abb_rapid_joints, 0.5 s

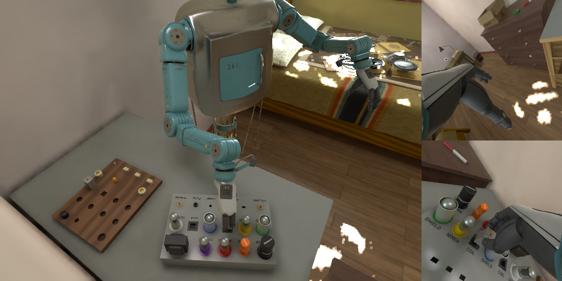R joints 29 16 -12 90 -4 -84 40, 552 -314 122, 0 -1 -100, 85 -52 1, 22, tips 15 29 124, 24 66 125, 7 66 125. L joints -9 55 18 122 51 -75 17, 397 423 205, 0 0 -100, -100 0 0, 96, tips 15 12 123, 21 -106 124, 4 -106 125. Torso joints 435. Base. Camera 862 -517 816, -64 32 -70, 47 88 -3
T_ROB_R: MoveAbsJ [28.8,16.2,-12.0,89.9,-3.8,-84.0,40.1], vmax, fine, tool0;
T_ROB_R: g_MoveTo 21.6;
T_ROB_R: Set_thumb [15.2,29.3,123.5];
T_ROB_R: Set_index [24.3,65.8,125.2];
T_ROB_R: Set_middle [6.6,66.1,124.5];
T_ROB_L: MoveAbsJ [-9.0,55.1,18.1,121.6,50.9,-74.5,16.8], vmax, fine, tool0;
T_ROB_L: g_MoveTo 96.0;
T_ROB_L: Set_thumb [15.1,11.9,123.1];
T_ROB_L: Set_index [21.2,-105.6,124.3];
T_ROB_L: Set_middle [4.1,-106.2,125.3];
Set_torso [435.4];
Set_base [0.0,0.0,0.0];

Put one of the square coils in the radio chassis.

T_ROB_R: MoveAbsJ [26.8,15.7,-12.4,86.5,-4.6,-78.7,41.1], vmax, fine, tool0;
T_ROB_R: g_MoveTo 6.7;
T_ROB_R: Set_thumb [19.3,62.3,108.9];
T_ROB_R: Set_index [21.5,47.3,118.9];
T_ROB_R: Set_middle [5.4,49.9,117.3];
T_ROB_L: MoveAbsJ [-8.6,55.2,17.6,121.4,50.8,-74.6,16.9], vmax, fine, tool0;
Set_base [-0.2,0.0,0.0];
